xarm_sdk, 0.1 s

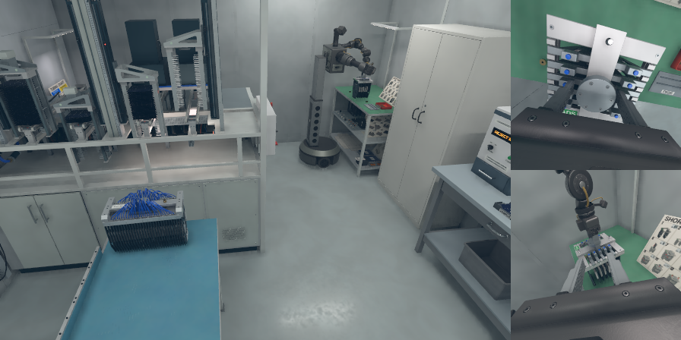R 439 -153 382, 30 91 -30, 95 -32 0, 42. L 498 79 269, 0 0 -100, 1 -100 0, 77. Base. Camera -1267 -3736 1252, 8 86 -51, 99 -10 -1
right.set_servo_cartesian([438.5, -153.3, 381.8, -179.8, -72.8, 71.4])
right.set_gripper_position(321)
left.set_servo_cartesian([497.9, 79.1, 268.9, -179.9, 0.2, 0.7])
left.set_gripper_position(595)
base.move(0.0, 0.0, 0.0)

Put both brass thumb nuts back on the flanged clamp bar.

right.set_servo_cartesian([438.5, -153.3, 381.9, -179.8, -72.8, 71.4])
left.set_servo_cartesian([498.1, 78.8, 284.8, -179.9, 0.2, 4.1])
base.move(0.1, 0.0, 0.0)
